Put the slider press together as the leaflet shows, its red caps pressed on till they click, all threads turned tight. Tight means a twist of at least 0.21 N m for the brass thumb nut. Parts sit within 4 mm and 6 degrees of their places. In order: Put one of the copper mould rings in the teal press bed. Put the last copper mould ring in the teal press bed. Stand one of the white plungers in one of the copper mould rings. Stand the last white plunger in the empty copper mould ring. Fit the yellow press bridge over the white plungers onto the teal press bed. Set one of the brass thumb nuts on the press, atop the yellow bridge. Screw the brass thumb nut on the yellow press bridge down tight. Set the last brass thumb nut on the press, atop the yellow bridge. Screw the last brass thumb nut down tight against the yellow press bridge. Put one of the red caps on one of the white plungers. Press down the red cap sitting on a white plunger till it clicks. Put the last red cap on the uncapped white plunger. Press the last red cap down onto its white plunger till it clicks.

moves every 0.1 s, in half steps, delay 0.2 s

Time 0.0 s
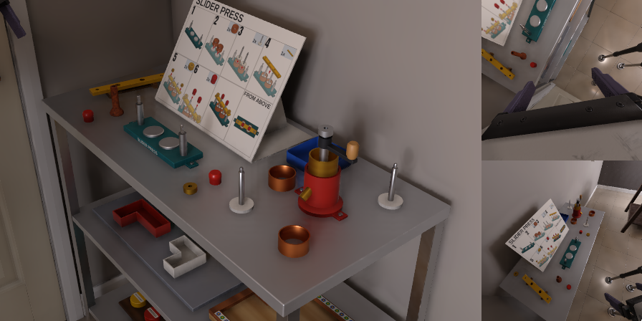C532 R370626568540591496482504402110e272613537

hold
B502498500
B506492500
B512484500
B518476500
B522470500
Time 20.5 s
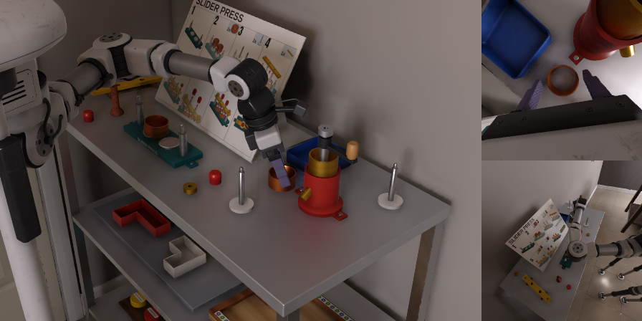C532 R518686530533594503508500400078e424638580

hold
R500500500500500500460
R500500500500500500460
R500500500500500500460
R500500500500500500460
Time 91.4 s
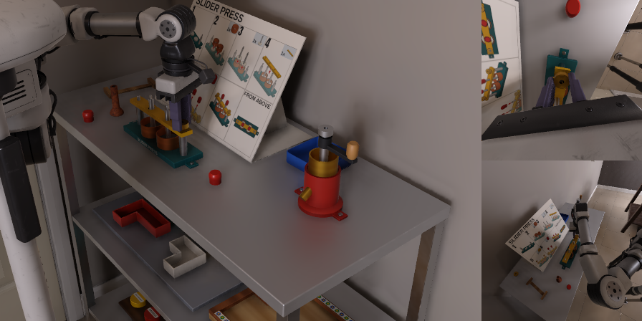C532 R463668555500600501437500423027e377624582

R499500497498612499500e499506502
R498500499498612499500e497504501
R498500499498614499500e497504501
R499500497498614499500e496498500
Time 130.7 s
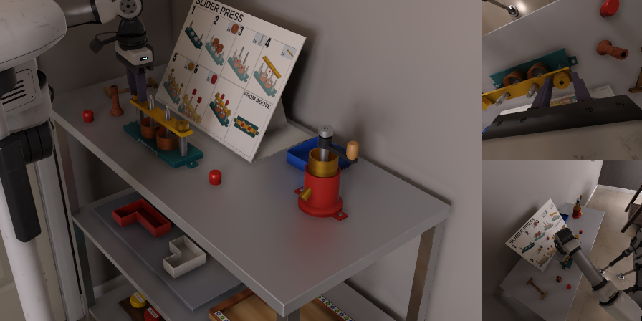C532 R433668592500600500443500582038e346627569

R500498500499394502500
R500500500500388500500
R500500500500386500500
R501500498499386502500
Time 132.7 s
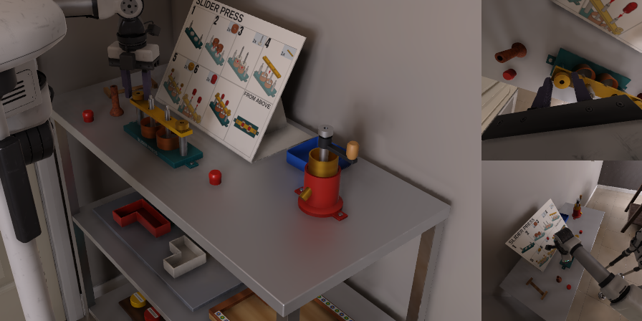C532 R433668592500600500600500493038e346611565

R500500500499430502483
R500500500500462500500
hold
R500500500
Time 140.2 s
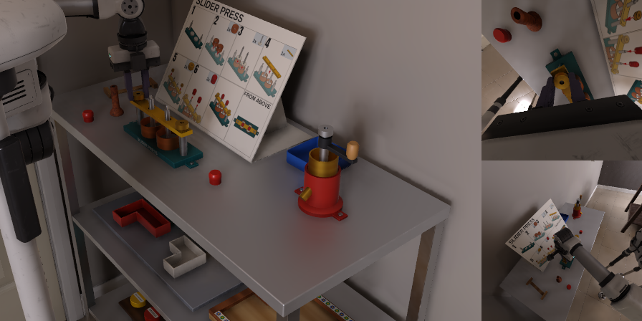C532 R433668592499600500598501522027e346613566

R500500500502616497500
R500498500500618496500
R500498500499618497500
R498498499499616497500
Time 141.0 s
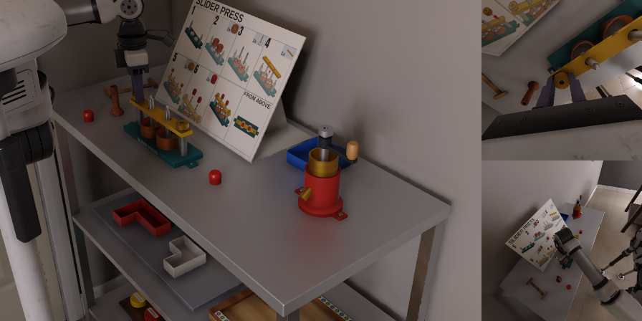C532 R433669592500600500508500400027e346624569

R498500499501616498500e499492497
R498500499501616498500
R500500500501616498500e498500499
R500500500501616498500e499492497
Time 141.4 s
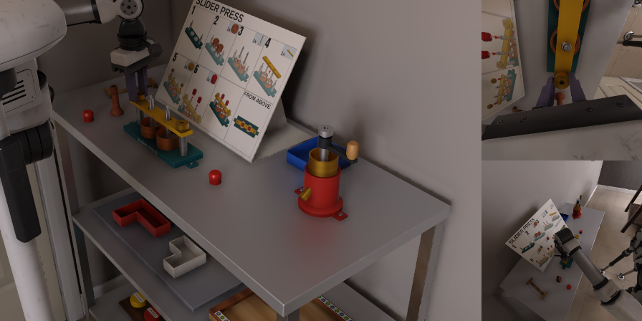C532 R433669592500600500431500428027e346625569

R500498500501618498500
R500498500501618498500e497496498
R500498500499612497500e495494497
R500498500499586497500
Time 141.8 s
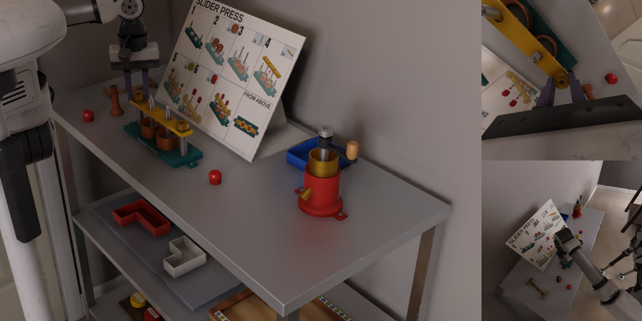C532 R433669592499600500400499506027e346624569

R500500500499558497500
R500500500499540497500
R500498500499528497500
R500498500501518498500
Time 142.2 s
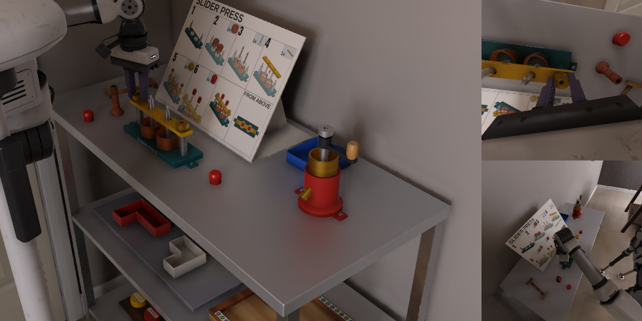C532 R433669592499600500418499558027e346626570

hold
hold
hold
hold
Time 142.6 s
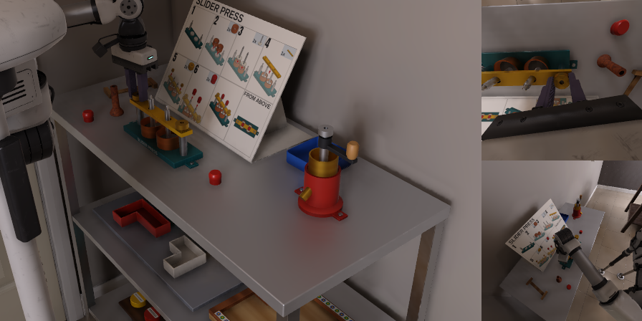C532 R433669592500600500424500565027e346627570

hold
hold
hold
R500498500500502500513
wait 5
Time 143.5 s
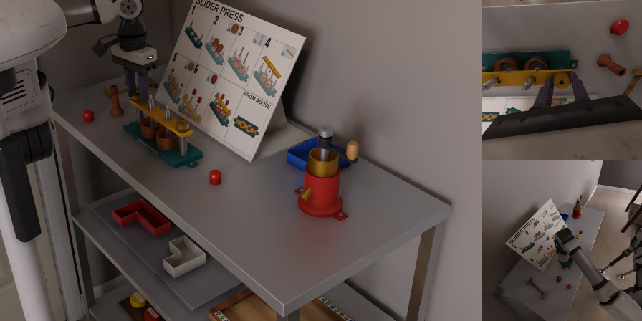C532 R433668592500600500425500566040e346627570

hold
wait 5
R494472501e498470492
R486448503500492500508e492436478
R475450505496464502500e487434472
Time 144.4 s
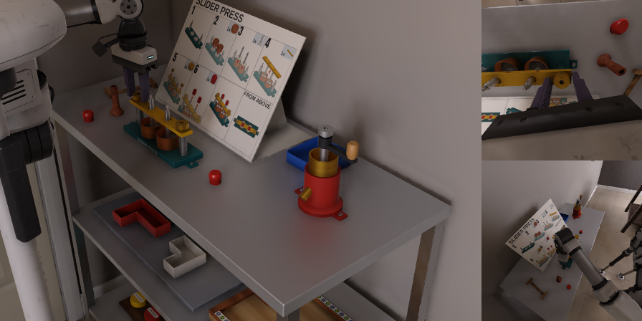C532 R433667592500600500425500566040e346624569

R466468509493438503500
R463484509493424503500
R466492509493422503500
R470498507492422502500
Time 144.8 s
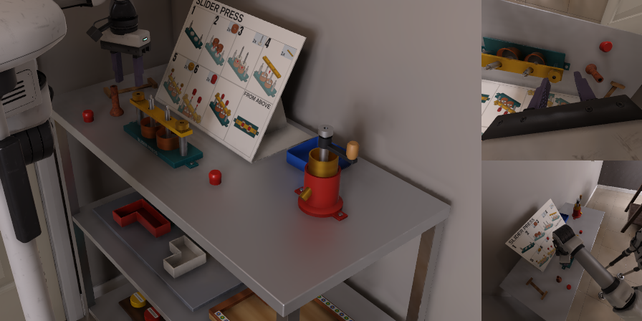C532 R426659594499600497405500532048e343614563

R471502508490422501500
R473504509491422499500
R477506506494422498500e478482471
R478508505494422498500e477480469
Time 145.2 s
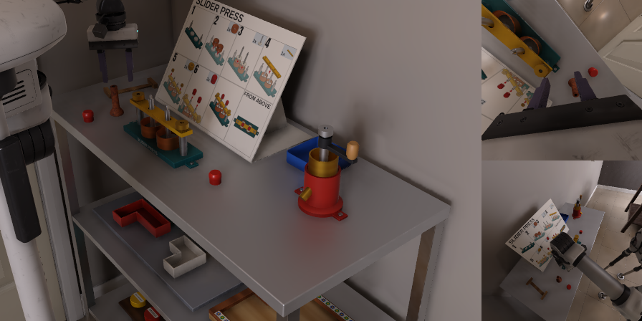C532 R420659596503600491403500475048e338611558

R478508508492422497500e475502477
R478510508493422496500e470522480
R480510509494422494500e469516475
R480510509496422495500
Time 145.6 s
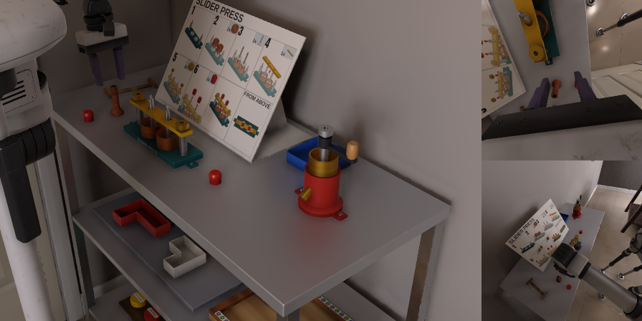C532 R415661597511599490433500426048e333611553

R482510510497422493500
R482512510497422493500e472498463
R479512510497422493500e470516469
R478514512500422493500e471512467
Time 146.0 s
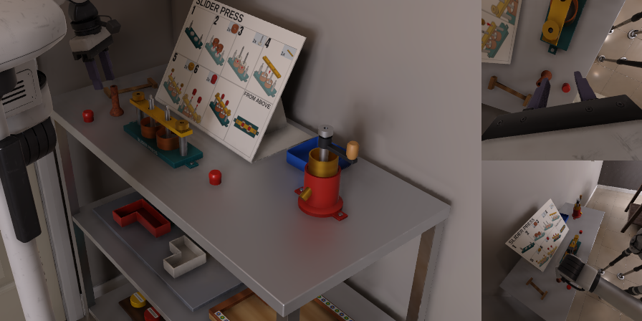C532 R411663599519598497484500401048e327610546

R478514512502422494500
R476514511502420494500e477502466
R475516513502420494500e478512471
R475522513504422493500e486494470
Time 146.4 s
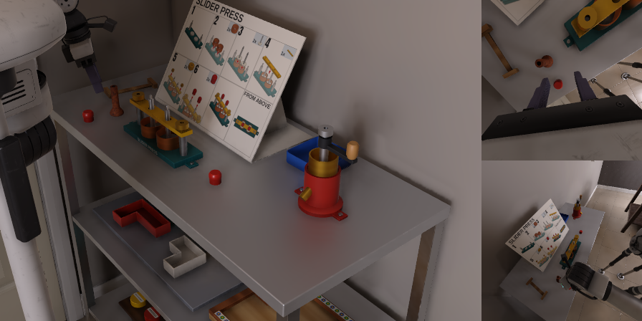C532 R406666602522597510541500409048e322611539

R474526512505422496500e486502477
R475528510505424496500e490508486
R476534511505430496500e497496491
R481540507504452498500
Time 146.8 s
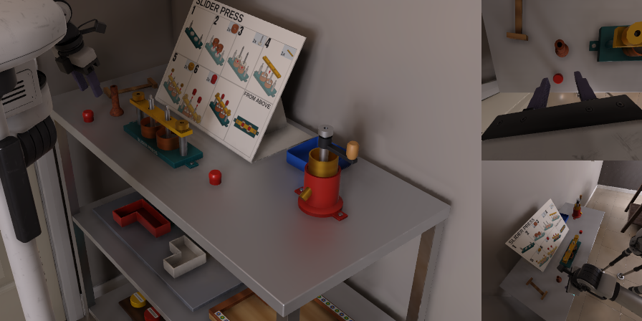C532 R401671604516595525584500446048e319612534

R489538502501474498500
R494524501
hold
hold
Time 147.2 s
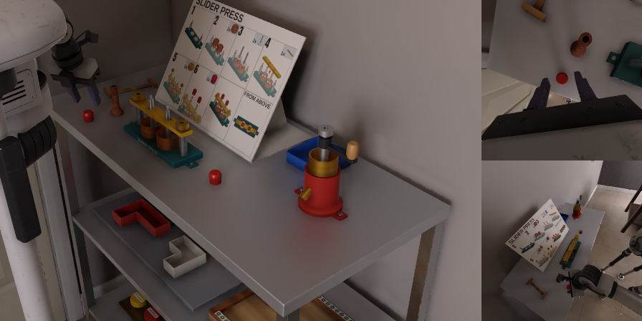C532 R398678605511595530594500467048e319612534

hold
R500500500
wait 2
R498522499
R497542498
R496548500
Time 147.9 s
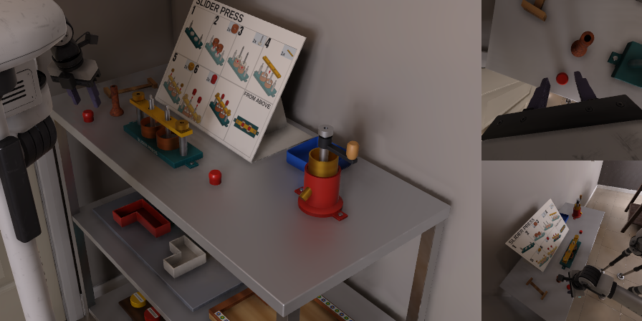C532 R398680605511595530594500467048e318613534

R497538501
R500522500
hold
hold
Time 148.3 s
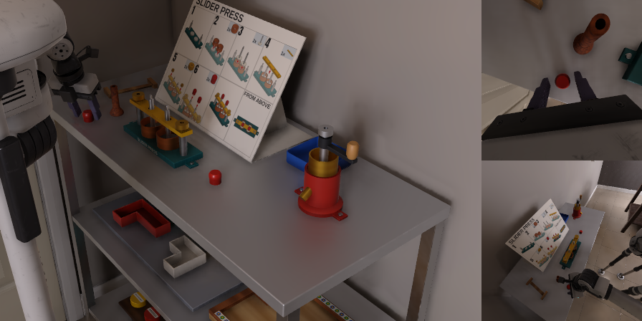C532 R397688605511595530594500467048e318616535

R501500498500500500460
R500500500500500500460
R500500500500500500460
R500500500500500500460
R500500500500500500469
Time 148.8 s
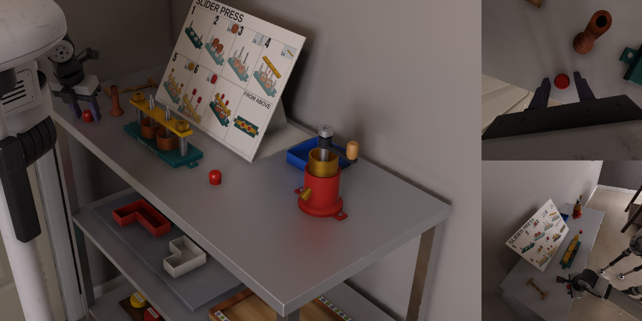C532 R397688605511595530594500467031e318616535

hold
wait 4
R510468495
R524436489
R542418479e515474510
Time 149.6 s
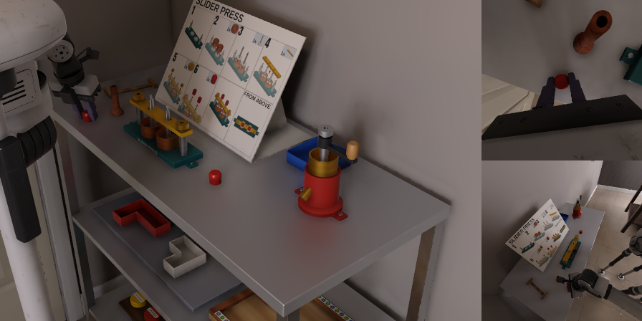C532 R397688605511595530594500467026e318615535

R558416473499502502500e519490526
R566416471499504502500e525488535
R568418468500504500500e530494543
R572422466e536484544
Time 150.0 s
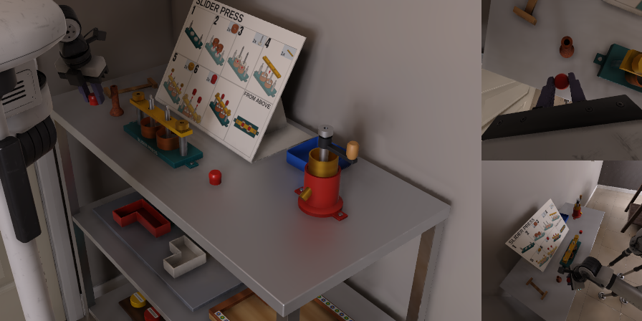C532 R407670600511595530594500466026e322611539

R576430463500504500500e544484550
R582440458e553488558
R587454454500504500500e562496566
R588480452e568500568
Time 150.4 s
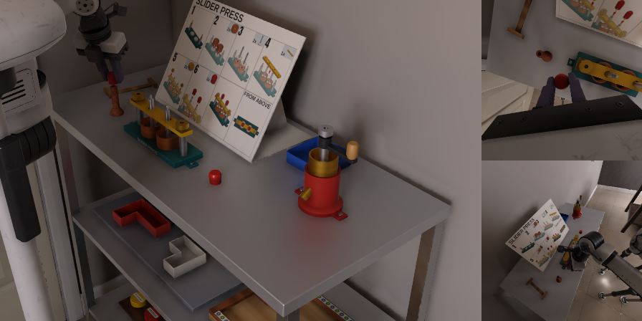C532 R423654593511595530593500464026e331608550

R581508452e566496557
R554532468e544498535
R524542485e520506517
R508530495498502499500e503508507
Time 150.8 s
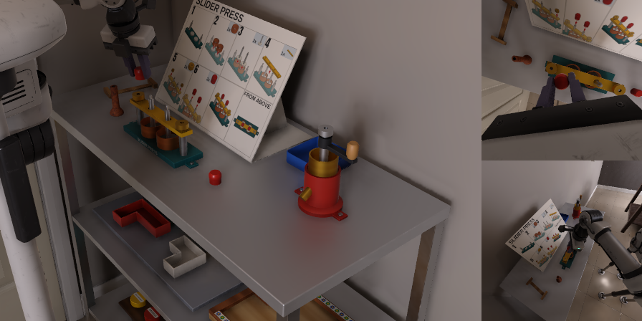C532 R441651582512595530593500463026e344607561

Re499504502
R500500500500500500500
hold
hold
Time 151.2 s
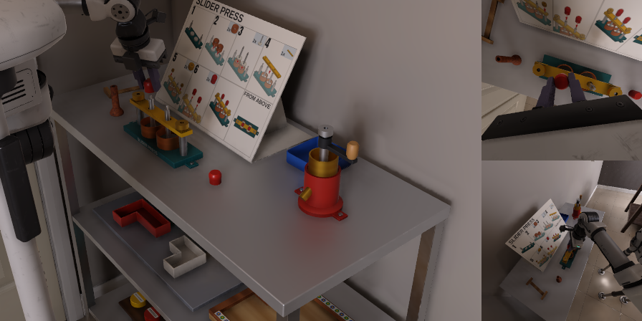C532 R443656581512595530593500462026e345608562

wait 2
R497510501
R497518501
R500524500
R500522500
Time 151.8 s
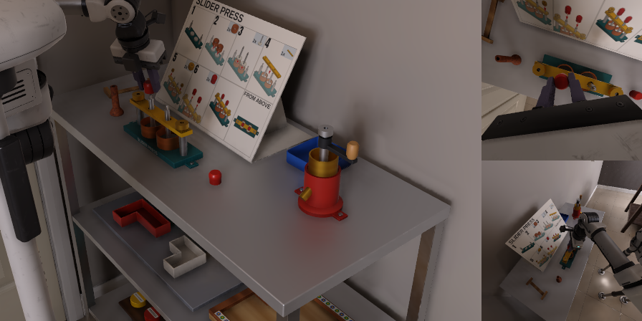C532 R442658581512595530593500462026e344609562

R500516500
hold
hold
R500502500499500502516
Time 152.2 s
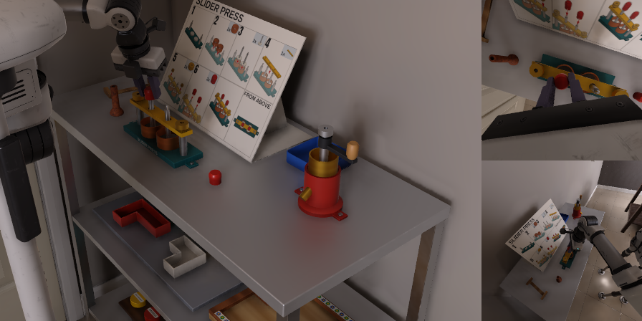C532 R443661582512595530593500462026e344610563

hold
R500502500500500500500
hold
hold
hold
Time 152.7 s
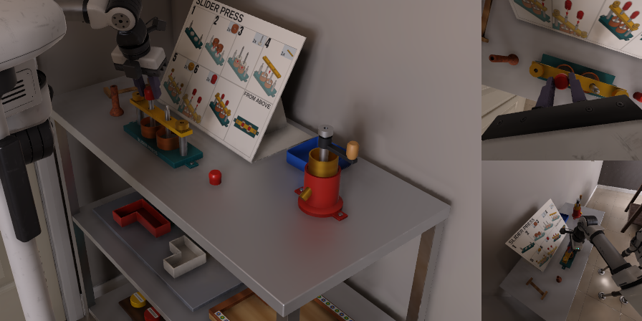C532 R443661582512595530593500462041e344610563

R500492500
R500478500
R500470500
R500468500
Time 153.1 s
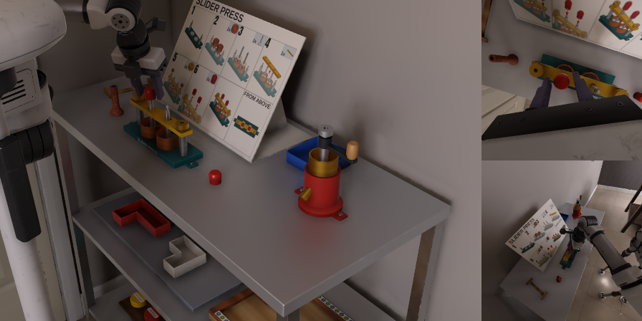C532 R443660582512595530593500462042e344609563

R501476503500500500460
R503488509500500500460
R503496509500500500460
hold
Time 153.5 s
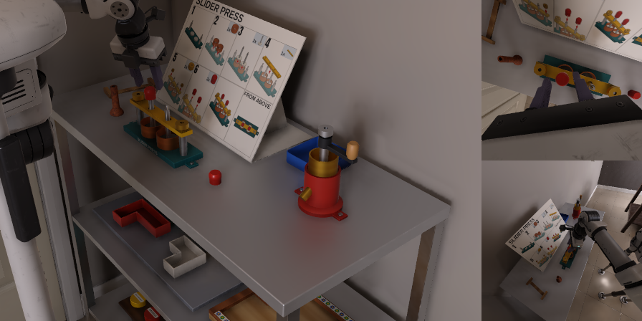C532 R443655582512595530593500462042e345607562

R502504501
R500510500500500500469
R500512500
R500510500
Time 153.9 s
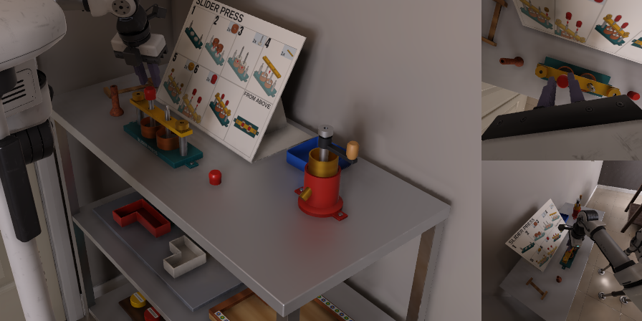C532 R443655583512595530593500462009e345607562

R500508500
hold
hold
hold
